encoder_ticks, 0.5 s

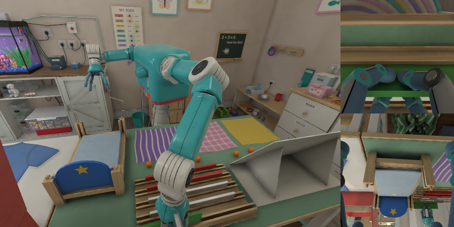R joints 75 39 -52 115 -95 74 141, 396 7 226, 7 55 -83, -62 67 40, 126, tips 0 -73 123, 72 0 123, 0 72 123, -72 0 123. L joints 43 104 -82 66 -55 60 -2, 276 755 65, 0 -1 -100, 83 56 0, 7, tips 0 10 122, 12 0 122, 0 -10 123, -10 0 122. Torso joints 390. Base. Camera 386 953 546, -38 -78 -50, -91 42 3
2903,2487,1457,3353,964,2890,3647,126,0,-73,123,72,0,123,0,72,123,-72,0,123,2535,3228,1112,2802,1426,2732,2020,7,0,10,122,12,0,122,0,-10,123,-10,0,122,390,0,0,2048

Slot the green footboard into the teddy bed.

2904,2487,1456,3353,964,2890,3647,126,0,-73,123,72,0,123,0,72,123,-72,0,123,2550,3255,1127,2813,1414,2763,2027,0,0,-22,92,-30,0,74,0,33,70,32,0,72,390,0,0,2048
